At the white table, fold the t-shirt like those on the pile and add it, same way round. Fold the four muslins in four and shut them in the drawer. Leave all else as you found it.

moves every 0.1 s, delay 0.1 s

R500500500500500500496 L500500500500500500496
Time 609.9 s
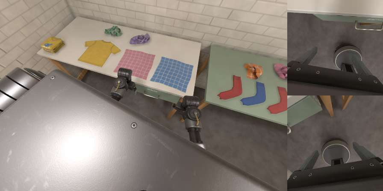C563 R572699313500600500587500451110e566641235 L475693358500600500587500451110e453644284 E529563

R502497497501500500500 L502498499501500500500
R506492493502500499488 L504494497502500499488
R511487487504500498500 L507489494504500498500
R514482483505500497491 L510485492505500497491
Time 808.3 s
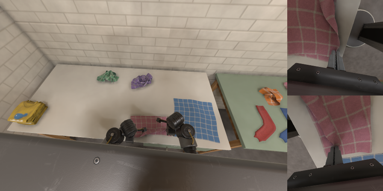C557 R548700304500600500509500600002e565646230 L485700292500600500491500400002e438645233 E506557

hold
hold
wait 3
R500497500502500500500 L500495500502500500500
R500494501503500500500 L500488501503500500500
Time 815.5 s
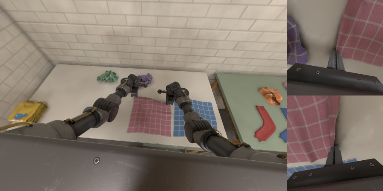C557 R554700358500600500509500600002e568631285 L487700375500600499492499400002e459621308 E506557

hold
hold
hold
R500501500
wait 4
R500502500
R500502500500500500510
R501501502500500500506
R501501503500500500511 L500500500
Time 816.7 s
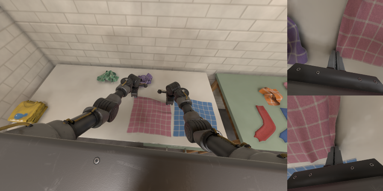C557 R554700359500600500509500600006e569630286 L487699375500600500492500400002e459621308 E506557

R500500505
R500500503500500500510
R500500503
R500501504500500500506
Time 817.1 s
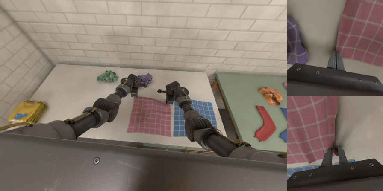C557 R554701360500600500509500600019e569629287 L487699375500600499492499400002e459621307 E506557

R500501504
R501502504500500500506
R501502504
R501502503500500500506
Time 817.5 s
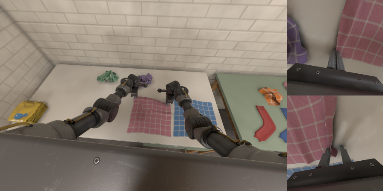C557 R554701362500600500509500600031e569628290 L487699375500600499492499400002e459621308 E506557

R500502503
R500501503500500500506
R501501504
R501502504500500500506
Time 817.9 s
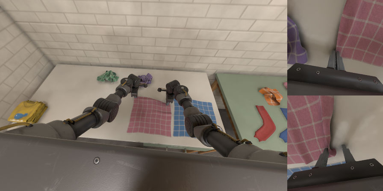C557 R554701363500600499509501600044e569626291 L487699375500600500492500400002e459621308 E506557

R500502504
R500501502
hold
hold
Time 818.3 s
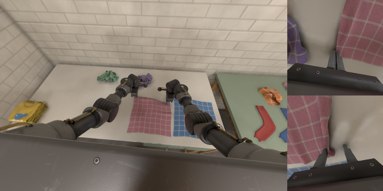C557 R554701365500600499509501600050e569625293 L487699375500600500492500400002e459621308 E506557

hold
hold
hold
R500499500 L500500500500501501505
R500495500501500500500 L500501500500501501507
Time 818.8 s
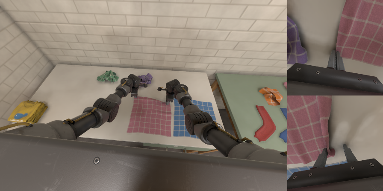C557 R554701365500600499509501600050e569625293 L487699375500600500492500400002e459621308 E506557

R500491500 L501501501
R500488499501500500492 L501501502501500500505
R499485497 L501501503
R499484496500500500479 L500502504
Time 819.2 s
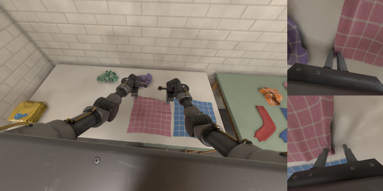C557 R554696364500600501509499600042e568627290 L488700376499600500491500400013e459620309 E506557

R499487494 L500501506
R498493492500499500483 L501500508
R498498487 L502500509
R497499485500500500493 L502499509500500500503
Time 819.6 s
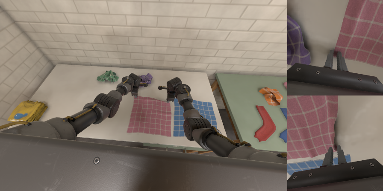C557 R554693361500600501509499600012e567629287 L488700378499600500491500400013e460617311 E506557

R498501485 L500498505
R498502488 L499495502500500500506
R498506491 L499489501
R498509493 L499484501500500500503
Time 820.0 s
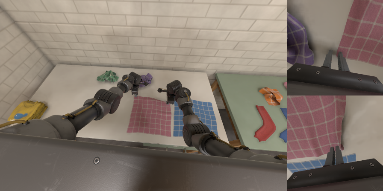C557 R553694355500600501509499600005e566633281 L488698381499600500491500400019e461614314 E506557

R500510496 L499485500
R500509498 L499487499500500500503
R500507499 L498490497
R500505500 L497493495500500500504
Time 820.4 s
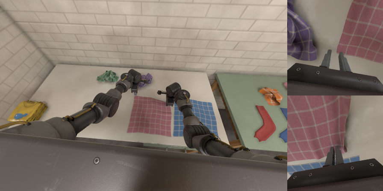C557 R552697354500600501509499600005e567634280 L487692380499600500491500400025e459617311 E506557

R500504500 L496494493
R499504500 L496495490500500500503
R499505500 L495495487
R500504500 L494496485500500500504
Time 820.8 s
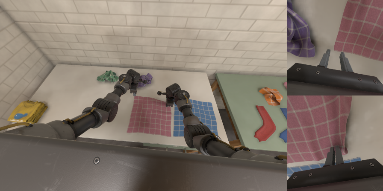C557 R552699354500600501509499600005e568634280 L486690376499600501491501400032e457623306 E506557

R501503500 L494496483
R500503500 L494497482499500500503
L494498481
R500501500 L494499482
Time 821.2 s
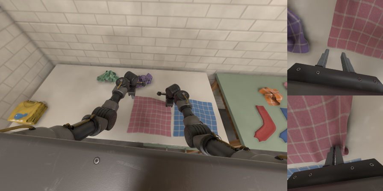C557 R552701354500600501509499600005e568633281 L483689369499600500491500400039e456629298 E506557

L495499485
R500501499500500500497 L496499489
L498500493
hold
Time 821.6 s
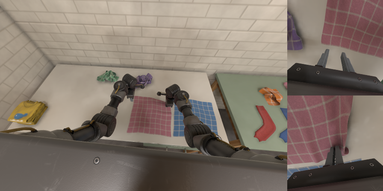C557 R552701354500600501509499600000e568634281 L481688364499600500491500400039e455633292 E506557

R500500500500500500507
hold
hold
hold
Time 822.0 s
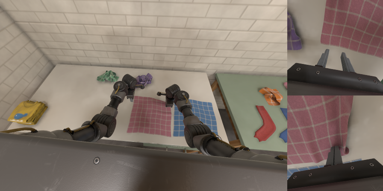C557 R552701354500600501509499600004e568633280 L481688364499600500491500400039e455633292 E506557

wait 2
R500500500500500500495
hold
R500501500
hold
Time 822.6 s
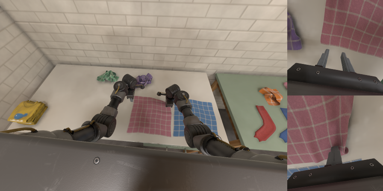C557 R552701354500600501509499600000e568633280 L481688364499600500491500400039e455633292 E506557

R500502500
hold
hold
R500501500
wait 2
R500502500
hold
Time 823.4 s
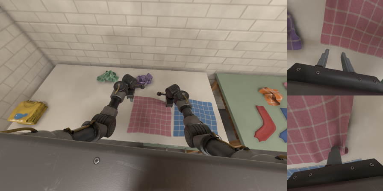C557 R552701354500600501509499600000e568633281 L481688364499600500491500400039e455633292 E506557

R500501500500500500510
R501501502500500500508
R501501504500500500513
R501501504
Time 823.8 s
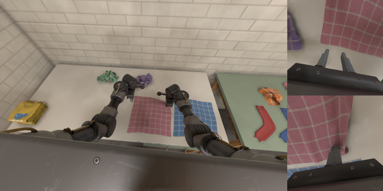C557 R553701355500600501509499600006e568633281 L481688364499600500491500400039e455633292 E506557

R500501504500500500514
R500501504
R500501505500500500507
R501501504
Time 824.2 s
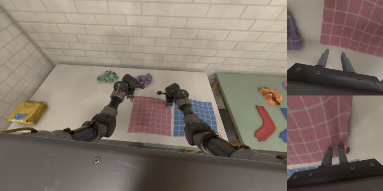C557 R553701357500600501509499600026e568632283 L481688364499600500491500400039e455633293 E506557

R501501504500500500507
R500501504
R500501504500500500506
R500501504
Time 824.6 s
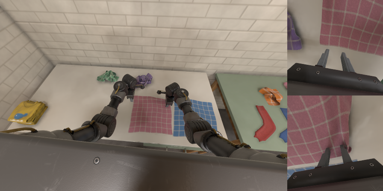C557 R553701358500600501509499600038e569631285 L481688364499600500491500400039e455633293 E506557

R501501505500500500508
R501501505
R501501504500500501506
R500501504
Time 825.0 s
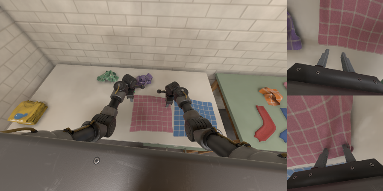C557 R553701360500600501509499600051e569629287 L481688364499600500491500400039e455633292 E506557

R500501504500500500507
R500501504
R501501504500500500507
R501501504
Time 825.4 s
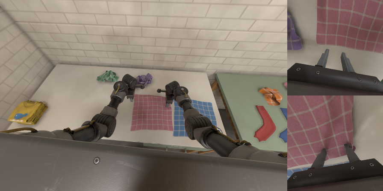C557 R553701361500600500509500600064e569628288 L481688364499600500491500400039e455633292 E506557

R500501504500500500508
R500501504
R500501504
R500500502
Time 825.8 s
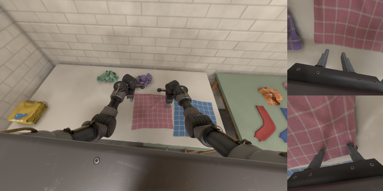C557 R553701363500600501508499600072e569627290 L481688364499600500491500400039e455633293 E506557

hold
R500501500
hold
hold
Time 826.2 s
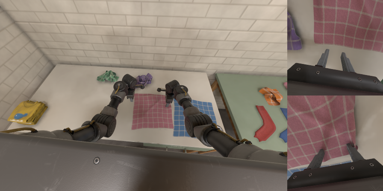C557 R553701363500600501509499600072e569627291 L481688364499600500491500400039e455633292 E506557

hold
R500496500500499500497 L501501498500498500503
R500490499500497500492 L502503495500496500504
R501484498500494500500 L503504491500494499500
R501482497500492500497 L504504488500493499503
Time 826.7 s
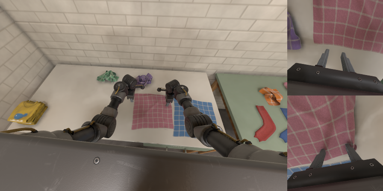C557 R553698363500600500506500600064e569628289 L482689363499600500495500400043e455634290 E506557

R501487495500493500500 L504504485500493500500
R502494491499496500492 L505505482500495500500
R505498486499498500500 L506505480
R506499482500499500492 L507505478
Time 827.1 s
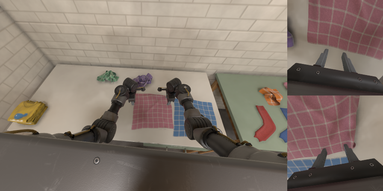C557 R554694360500600500497500600053e568630286 L484691356500600500503500400044e456637284 E506557

R507500478 L506505478
R507501478 L505506481
R505504482 L504508486
R503507487 L502510491
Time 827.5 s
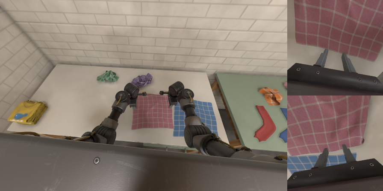C557 R557694353500600500497500600045e568635279 L486693349500600500503500400044e455639278 E506557

R502510491 L501510496
R501510493 L500510498
R501506496 L500506498
hold
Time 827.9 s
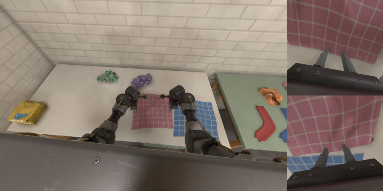C557 R558698348500600500497500600045e569637274 L487698346500600500503500400044e454640276 E506557

R500500500
hold
hold
R501502500 L500502500
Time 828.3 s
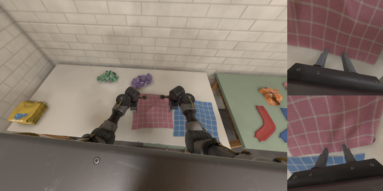C557 R558698348500600500497500600045e569637274 L487698346500600500503500400044e454640276 E506557

R501503499 L500503500
R501504499 L500504500
R501504499 L499504500
R501504499 L499505499
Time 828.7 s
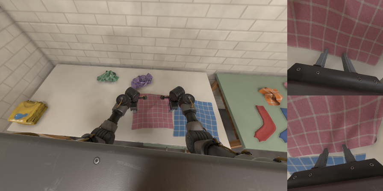C557 R558699348500600500497500600045e569637274 L487699346500600500503500400044e454640276 E506557

R501504498 L499505499
hold
R500501499 L500500500501499500500
hold
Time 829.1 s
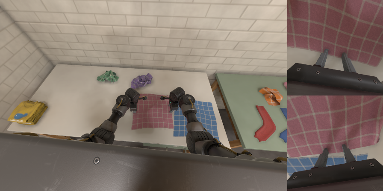C557 R558700347500600500497500600045e570637274 L486700346500600500504500400044e453640276 E506557

L500500500500500500500
hold
L500500500
R500501500 L500501499
R500502500 L500502499
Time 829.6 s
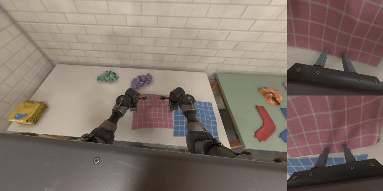C557 R558701347500600500497500600045e570637273 L486700346500600500504500400044e453640276 E506557

R500503500 L500503500
R500503500500500500497 L500504500
R500504500 L500505500
hold
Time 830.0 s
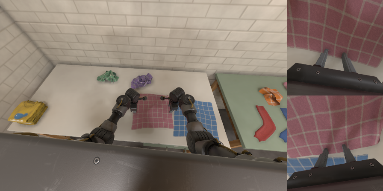C557 R559701348500600500497500600045e571637275 L487701346500600500504500400044e453640277 E506557

R500504500499500501490 L500504500500500500493
R500504500499500501490
R500503500500500500490
hold
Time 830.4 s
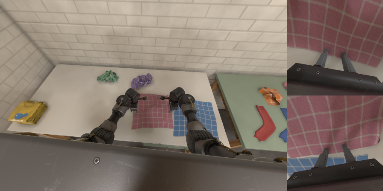C557 R559701348499600500497500600045e571637275 L487701346500600500503500400038e453640277 E506557

R500504500500500500504
L499503500
R500504500499500500493 L499503500500500500497
hold
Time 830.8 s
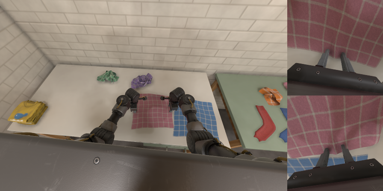C557 R558701348500600500497500600039e571637275 L487701346500600500504500400037e453640277 E506557

R500503500 L500504501
hold
R500504499500500500497 L500504500500500500494
hold
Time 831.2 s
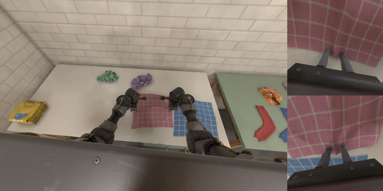C557 R558701348500600500497500600030e571637275 L487701346500600500504500400029e453640277 E506557

hold
hold
R500504500499500501495 L499503500500500500496
hold
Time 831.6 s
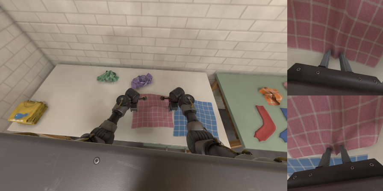C557 R558701348500600500497500600025e571637275 L487701346500600500504500400025e453640277 E506557

R500504500500500500500 L500504500
hold
R501503500500500500496 L499504500500500500495
hold
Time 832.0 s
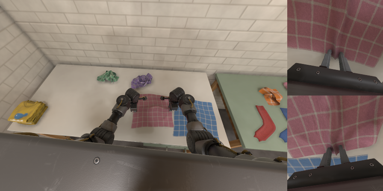C557 R558701348500600500497500600021e571637275 L487701346501600500504500400020e453640277 E506557

R500504500
hold
R500504500499500500495 L499504500500500501496
hold
hold
